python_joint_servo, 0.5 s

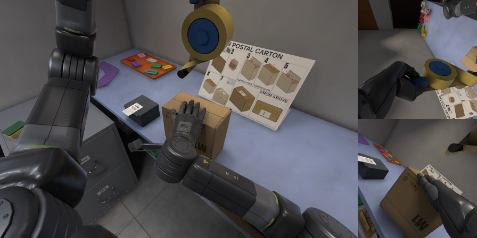R joints 60 -17 -80 93 -6 -88 69, 411 265 938, 44 18 -88, 81 34 47, 30, tips 56 104 75, 27 144 96, 4 153 102, -18 145 97, -40 123 85. L joints 97 47 -25 93 94 -98 -57, 474 268 1315, 76 -1 -65, 0 100 -2, 15, tips 16 -31 124, 22 -62 126, 5 -61 126, -12 -58 122, -27 -57 108. Torso joints 262. Base. Head 35 40. Camera 93 50 1358, 59 44 -68, 57 -82 -4
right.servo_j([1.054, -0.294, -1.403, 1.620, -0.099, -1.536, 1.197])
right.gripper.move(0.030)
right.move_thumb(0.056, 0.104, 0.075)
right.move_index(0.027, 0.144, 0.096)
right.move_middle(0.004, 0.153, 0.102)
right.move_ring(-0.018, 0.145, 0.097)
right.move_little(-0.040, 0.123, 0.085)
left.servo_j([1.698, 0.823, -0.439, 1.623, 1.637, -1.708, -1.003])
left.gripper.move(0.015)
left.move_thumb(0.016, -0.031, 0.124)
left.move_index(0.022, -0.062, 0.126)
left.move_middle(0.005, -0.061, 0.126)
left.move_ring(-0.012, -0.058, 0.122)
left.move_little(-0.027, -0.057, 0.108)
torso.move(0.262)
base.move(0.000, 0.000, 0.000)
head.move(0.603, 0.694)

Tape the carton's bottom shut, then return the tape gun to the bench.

right.servo_j([0.957, -0.312, -1.327, 1.597, -0.137, -1.526, 1.088])
right.gripper.move(0.015)
right.move_thumb(0.054, 0.104, 0.075)
right.move_index(0.028, 0.138, 0.102)
right.move_middle(0.005, 0.146, 0.109)
right.move_ring(-0.018, 0.138, 0.104)
right.move_little(-0.040, 0.122, 0.086)
left.servo_j([1.697, 0.823, -0.439, 1.620, 1.637, -1.707, -1.004])
left.gripper.move(0.001)
left.move_thumb(0.020, -0.073, 0.102)
left.move_index(0.019, -0.034, 0.113)
left.move_middle(0.005, -0.048, 0.120)
left.move_ring(-0.012, -0.057, 0.120)
left.move_little(-0.025, -0.055, 0.108)
head.move(0.601, 0.693)
